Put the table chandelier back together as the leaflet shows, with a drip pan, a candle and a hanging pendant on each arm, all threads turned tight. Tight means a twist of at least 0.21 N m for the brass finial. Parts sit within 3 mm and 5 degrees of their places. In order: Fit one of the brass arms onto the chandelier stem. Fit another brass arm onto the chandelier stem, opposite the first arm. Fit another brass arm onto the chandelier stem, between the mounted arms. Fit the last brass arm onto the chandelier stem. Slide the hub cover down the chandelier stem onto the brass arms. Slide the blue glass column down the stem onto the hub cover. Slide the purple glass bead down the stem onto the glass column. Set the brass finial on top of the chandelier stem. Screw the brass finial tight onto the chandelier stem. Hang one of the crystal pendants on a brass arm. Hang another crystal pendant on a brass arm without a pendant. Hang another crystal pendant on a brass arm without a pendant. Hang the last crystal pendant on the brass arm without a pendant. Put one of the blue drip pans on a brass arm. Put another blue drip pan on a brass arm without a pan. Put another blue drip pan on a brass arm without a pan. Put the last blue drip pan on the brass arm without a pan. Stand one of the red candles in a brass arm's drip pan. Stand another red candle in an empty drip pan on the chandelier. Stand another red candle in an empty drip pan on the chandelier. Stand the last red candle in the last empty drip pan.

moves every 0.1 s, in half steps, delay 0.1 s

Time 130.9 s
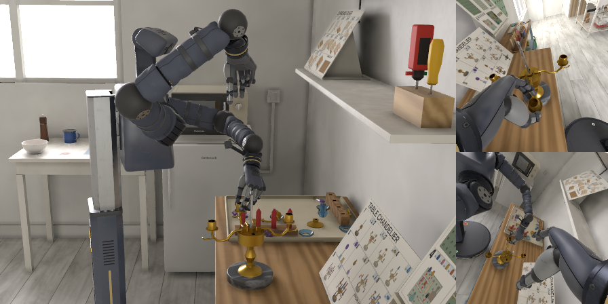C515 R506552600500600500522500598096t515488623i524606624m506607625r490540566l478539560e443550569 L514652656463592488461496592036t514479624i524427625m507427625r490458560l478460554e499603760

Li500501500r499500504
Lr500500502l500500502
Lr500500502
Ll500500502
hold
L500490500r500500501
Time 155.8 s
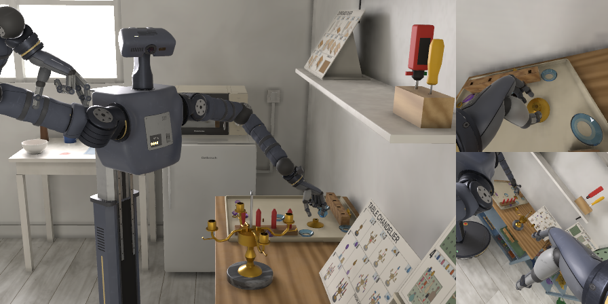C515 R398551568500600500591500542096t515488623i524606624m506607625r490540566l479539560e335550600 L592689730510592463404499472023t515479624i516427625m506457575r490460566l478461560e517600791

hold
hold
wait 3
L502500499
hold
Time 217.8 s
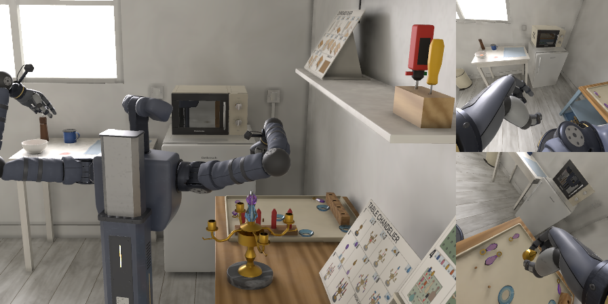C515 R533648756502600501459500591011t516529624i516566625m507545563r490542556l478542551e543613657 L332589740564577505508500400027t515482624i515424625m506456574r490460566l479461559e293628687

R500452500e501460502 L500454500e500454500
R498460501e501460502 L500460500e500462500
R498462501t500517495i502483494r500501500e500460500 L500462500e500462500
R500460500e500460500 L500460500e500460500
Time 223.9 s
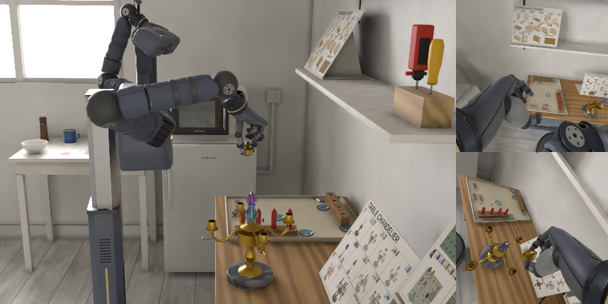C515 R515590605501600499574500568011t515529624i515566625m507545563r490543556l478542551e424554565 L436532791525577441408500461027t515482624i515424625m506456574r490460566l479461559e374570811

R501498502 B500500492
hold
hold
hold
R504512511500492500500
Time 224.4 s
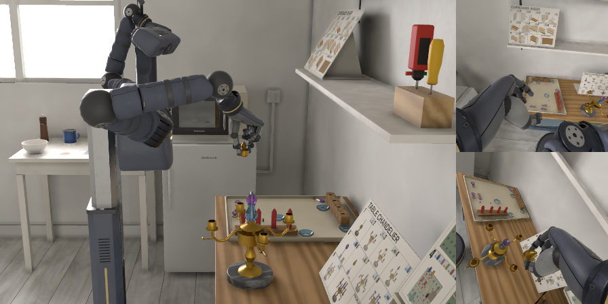C515 R514590604501600499575500567011t515529624i515566625m507545563r490543556l478542551e422554565 L438532791525577440407500462027t515482624i515424625m506456574r490460566l479461559e375570812

R509528525500482500500
R516548541500470500500
R521564555501460502500
R524576564501454502500
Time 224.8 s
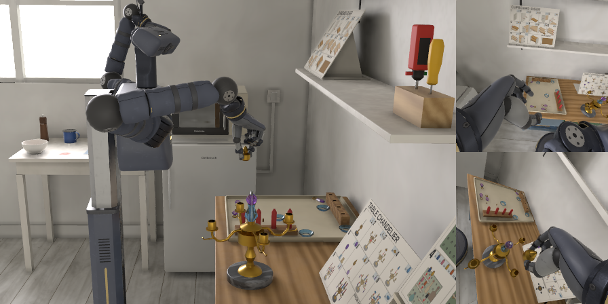C515 R516596609502600499565500576011t515529624i515566625m507545563r490543556l478542551e428558562 L437532791525576441407500462027t515482624i515424625m506456574r490460566l479461559e375570812

R523580567501452502500
R518576554500462500500
R512568534500474500500 L500500500
R503552519500486500500
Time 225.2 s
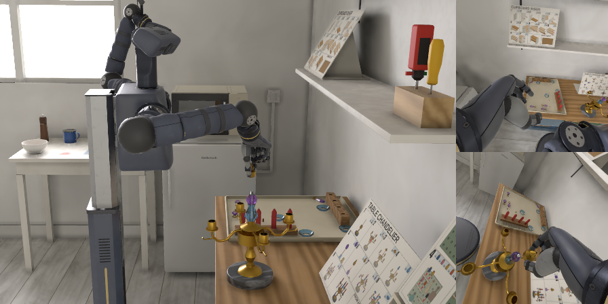C515 R521615623500600499535501594011t515529624i515566625m507545563r490543556l478542551e450573558 L438532791525577441407500462027t515482624i515424625m506456574r490460566l479461559e375570812

R499536507
R498518501
hold
hold
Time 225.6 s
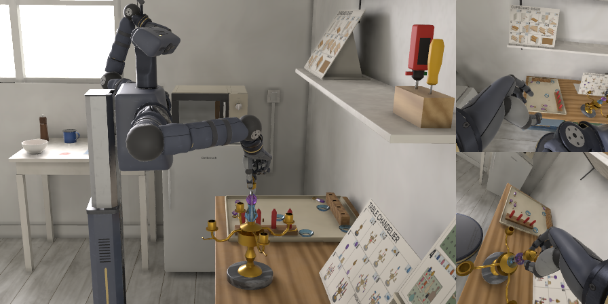C515 R521622625500600499531501595011t515529624i515566625m507545563r490543556l478542551e451574558 L438532791525577441407500462027t515482624i515424625m506456574r490460566l479461559e375570812

hold
hold
hold
R500506500502500499500
R502512499504500500500
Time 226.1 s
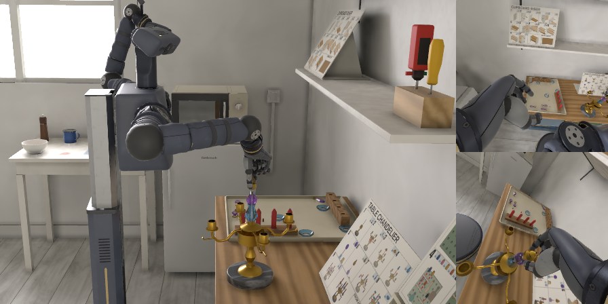C515 R521622625501600500531500595011t515529624i515566625m507545563r490543556l478542551e451573558 L438532791525577441407500462027t515482624i515424625m506456574r490460566l479461559e375570812

R500512500
R500510500
R500508500
hold
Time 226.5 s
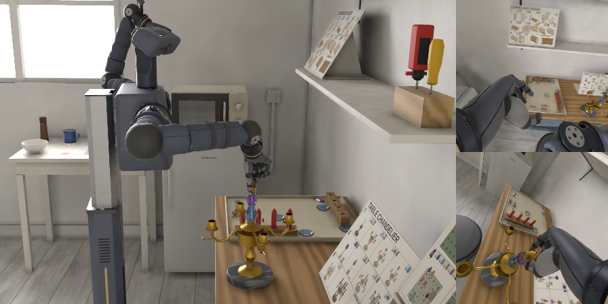C515 R521625625501600501531499595011t515529624i515566625m507545563r490543556l478542551e450573558 L438532791525577441407500462027t515482624i515424625m506456574r490460566l479461559e375570812

hold
hold
R501502502497500502500
R501506502493500504500
R500506500
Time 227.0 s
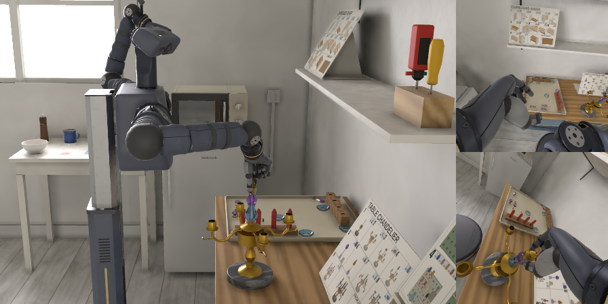C515 R521625625500600499531501595011t515529624i515566625m507545563r490543556l478542551e452575558 L438532791525577441407500462027t515482624i515424625m506456574r490460566l479461559e375570812

hold
R500500500
hold
Rt501508498i501492498m500500501
Rt500499500i500501500m500500502r500500502l500500501
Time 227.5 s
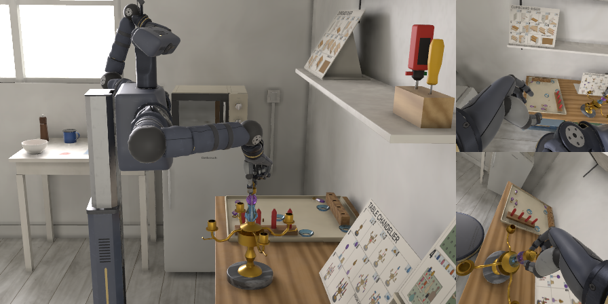C515 R522626625499600498531502595012t515528624i515566625m507545563r490543556l478542551e452575558 L438532791525577441407500462027t515482624i515424625m506456574r490460566l479461559e375570812

Rt499495500i500505500m500500503r500499502l500499502
Rt495496500i504504500r500499503
Rt489500500i510500500m500500502l501499502
Rt485505500i514495500m500500502r500500502l501500502
Rt486508500i513492500
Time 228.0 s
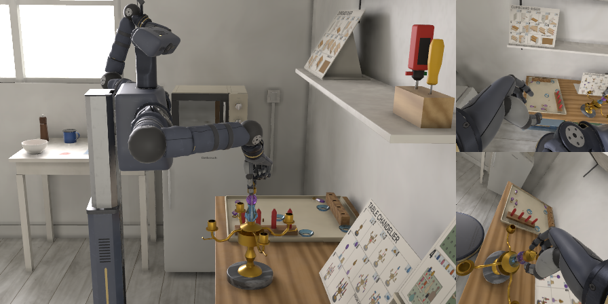C515 R522626625499600498531502595018t510524624i519570625m507545566r490542559l478541553e452575558 L438532791525577441407500462027t515482624i515424625m506456574r490460566l479461559e375570812

Rt494509500i507492500m500500502r500500501
Rt502510500i499491499r500500501l500500501
Rt508511499i494490498
Rt510507500r500500501
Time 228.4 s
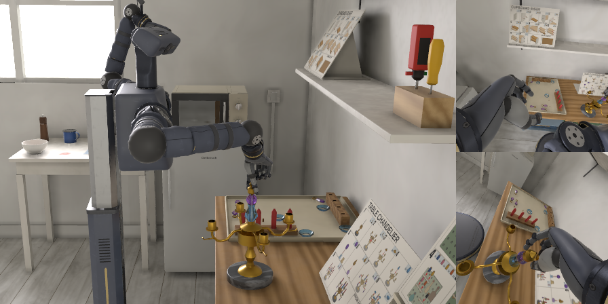C515 R522626625499600498531502595003t498534624i531560625m507545568r490542561l479541555e452575558 L438532791525577441407500462027t515482624i515424625m506456574r490460566l479461559e375570812

R500500500i495493498m500500501
Rt509505499i495493497
Rt509505499i494494497
Rt511505498i494494497
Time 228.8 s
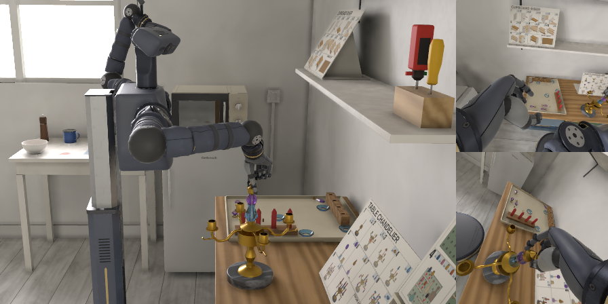C515 R522626625499600498531502595004t501534625i528561626m507545569r490542561l478541555e452575558 L438532791525577441407500462027t515482624i515424625m506456574r490460566l479461559e375570812

Rt511506498i493493497r500500501l500500501
R500500500t512507497i494493497
Rt511509497i494492497
Rt510510497i496491497
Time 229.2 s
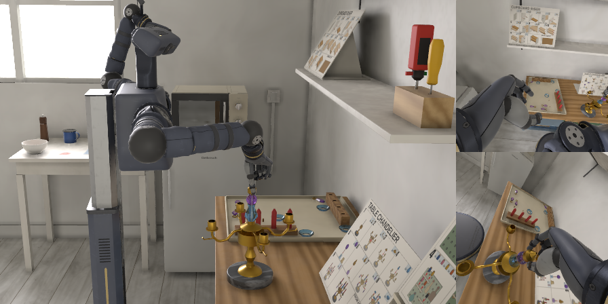C515 R522626625499600498531502595011t509529624i520565625m507545569r490542562l478541556e452575558 L438532791525577441407500462027t515482624i515424625m506456574r490460566l479461559e375570812

Rt505500500i496501500
Rt503498500i498503500
Rt501496500i499505500
Rt499497500i502503500
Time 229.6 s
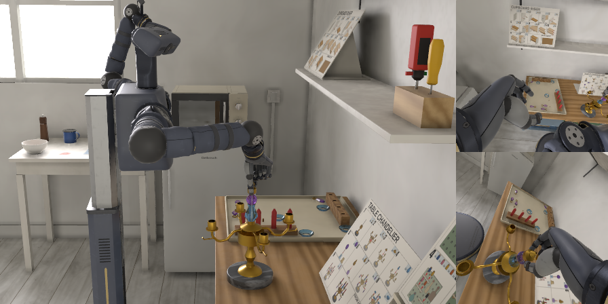C515 R522626625499600498531502595014t513527624i515567625m507545569r490542562l478541556e452575558 L438532791525577441407500462027t515482624i515424625m506456574r490460566l479461559e375570812

Rt493500500i508501500
Rt487504500i513496500
Rt485508500i514493500
Rt490508499i509492499
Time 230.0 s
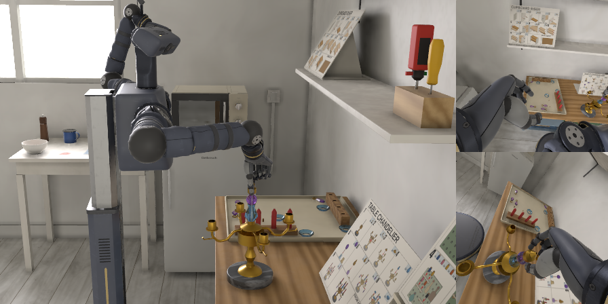C515 R522626625499600498531502595015t505526625i525568625m507545569r490542562l478541556e452575558 L438532791525577441407500462027t515482624i515424625m506456574r490460566l479461559e375570812

Rt499509499i502492499
Rt506510499i496490498
Rt509510499i494490498
Rt509506500i495493498
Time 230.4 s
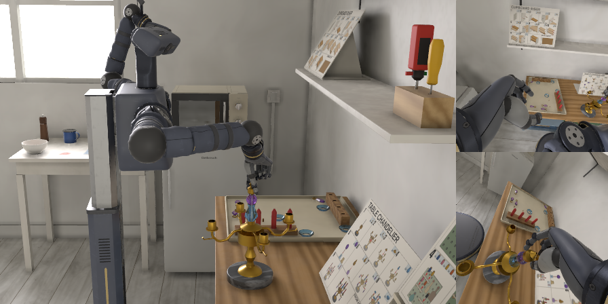C515 R521626625499600498531502595002t500535624i530560625m507545569r490542562l478541556e452575558 L438532791525577441407500462027t515482624i515424625m506456574r490460566l479461559e375570812

Ri495494498
Rt509505499i494494497
Rt510505498i494494497
Rt511506498i493494497
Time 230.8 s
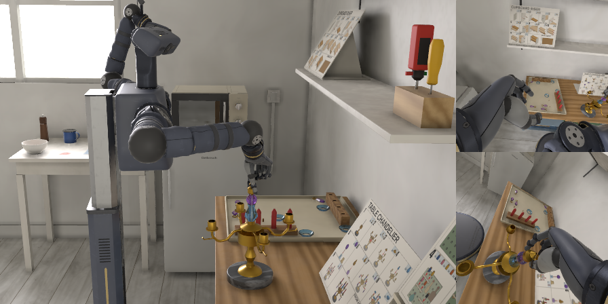C515 R522626625499600498531502595004t502533624i527561625m507545569r490542562l478541556e452575558 L438532791525577441407500462027t515482624i515424625m506456574r490460566l479461559e375570812

Rt511507498i493493497
Rt511508498i493493498
Rt510509497
Rt509510497i497491498
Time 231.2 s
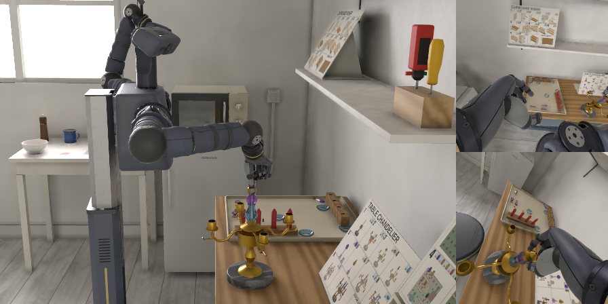C515 R521626625499600498531502595011t509529624i519565625m507545569r490542562l478541556e452575558 L438532791525577441407500462027t515482624i515424625m506456574r490460566l479461559e375570812

Rt504499500i498501500
Rt502496500i499504500
Rt500496500i500505500
Rt495498499i505503499
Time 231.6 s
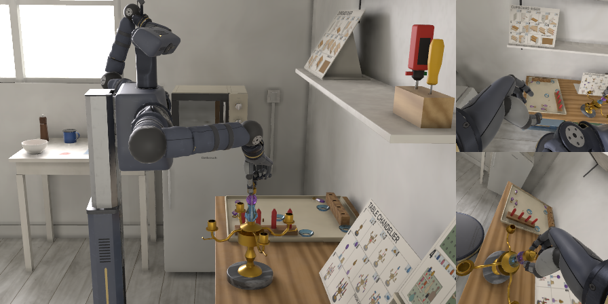C515 R522626625499600498531502595016t514525624i515568625m507545569r490542562l478541556e452575558 L438532791525577441407500462027t515482624i515424625m506456574r490460566l479461559e375570812

Rt489502500i511499500
Rt485507500i515494500
Rt487508500i512492500
Rt495509499i505492499
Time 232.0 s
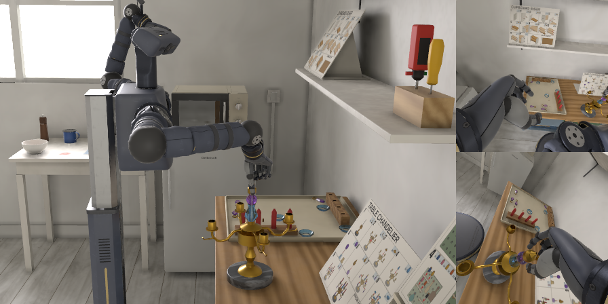C515 R522626625499600498531502595013t502528624i529566625m507545569r490542562l478541556e452575558 L438532791525577441407500462027t515482624i515424625m506456574r490460566l479461559e375570812

Rt503510499i497491498
Rt508511499i494490498
Rt509506500
Ri495493498
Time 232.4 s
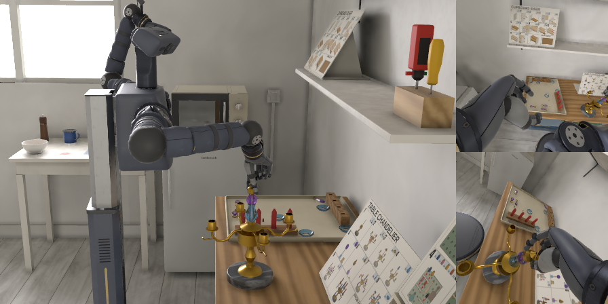C515 R521626625499600498531502595002t500535624i529560625m507545569r490542562l478541556e452575558 L438532791525577441407500462027t515482624i515424625m506456574r490460566l479461559e375570812

Rt509505500i495494498
Rt510505499i494494497
Rt511506498i494494497
Rt511507498i493494497
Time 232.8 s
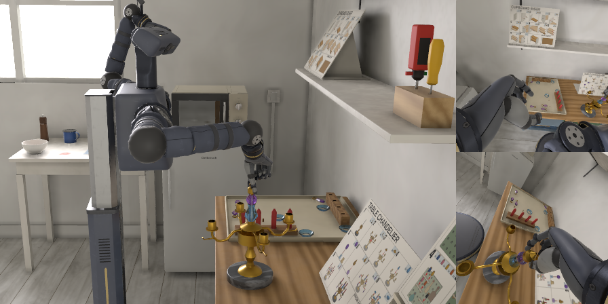C515 R521626625499600498531502595005t502533624i526561625m507545569r490542562l478541556e452575558 L438532791525577440407500462027t515482624i515424625m506456574r490460566l479461559e375570812

Rt512508497i493493497
Rt511509497i494492497
Rt510510497i496491497
Rt505500500i497501500
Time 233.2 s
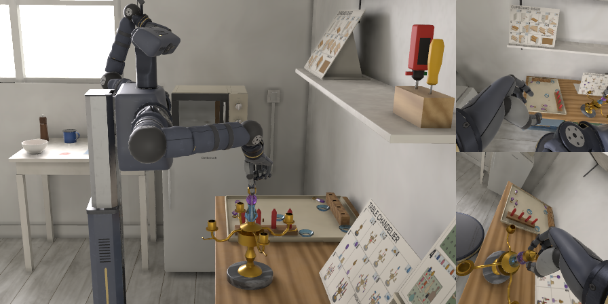C515 R522626625499600498531502595011t510528624i518565625m507545569r490542562l478541556e452575558 L438532791525577441407500462027t515482624i515424625m506456574r490460566l479461559e375570812

Rt503498500i499503500
Rt502496500i500505500
R498500501t498497500i503503500
Rt491500500i508500500
